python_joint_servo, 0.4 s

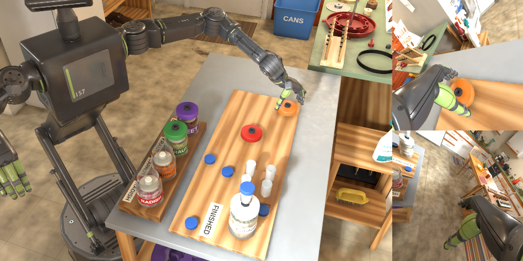R joints 52 83 -11 128 87 -97 39, 359 -350 282, 0 0 -100, 100 0 0, 96, tips 15 -12 123, 21 106 124, 4 106 125, -13 107 122, -28 104 102. L joints 89 78 -102 79 54 -68 83, 462 633 48, 0 0 -100, -35 -94 0, 95, tips 15 8 124, 21 -102 126, 4 -102 125, -13 -103 122, -28 -100 104. Torso joints 377. Base. Camera 1112 -414 991, -56 48 -68, 65 76 0
right.servo_j([0.901, 1.448, -0.185, 2.229, 1.521, -1.700, 0.682])
right.gripper.move(0.096)
right.move_thumb(0.015, -0.012, 0.123)
right.move_index(0.021, 0.106, 0.124)
right.move_middle(0.004, 0.106, 0.125)
right.move_ring(-0.013, 0.107, 0.122)
right.move_little(-0.028, 0.104, 0.102)
left.servo_j([1.547, 1.360, -1.779, 1.383, 0.950, -1.186, 1.440])
left.gripper.move(0.095)
left.move_thumb(0.015, 0.008, 0.124)
left.move_index(0.021, -0.102, 0.126)
left.move_middle(0.004, -0.102, 0.125)
left.move_ring(-0.013, -0.103, 0.122)
left.move_little(-0.028, -0.100, 0.104)
torso.move(0.377)
base.move(0.000, 0.000, 0.000)

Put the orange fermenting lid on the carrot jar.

left.servo_j([1.502, 1.346, -1.789, 1.369, 0.940, -1.142, 1.477])
left.move_thumb(0.015, 0.009, 0.125)
left.move_index(0.021, -0.102, 0.125)
left.move_little(-0.028, -0.101, 0.104)
